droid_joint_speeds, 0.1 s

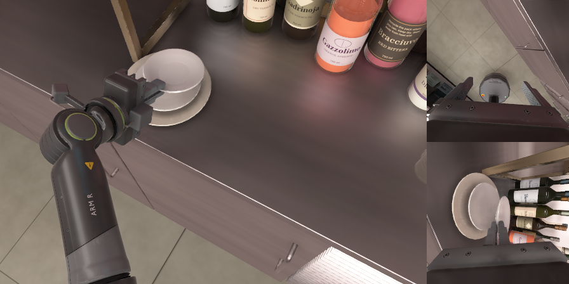R joints 20 9 78 -39 -59 -31, 644 -403 90, 61 -61 -50, 36 -36 86, 4. L joints 58 -14 58 -2 -114 23, 625 -2 213, 0 0 -100, 0 -100 0, 110. Torso joints 900. Camera 245 -419 628, 44 -9 -89, -27 -96 -3

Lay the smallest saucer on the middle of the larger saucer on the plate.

[0.16, -0.08, -0.40, -0.19, 0.16, 0.22, 1.00, -0.01, -0.01, 0.02, -0.01, -0.01, 0.00, 0.00, 0.000]
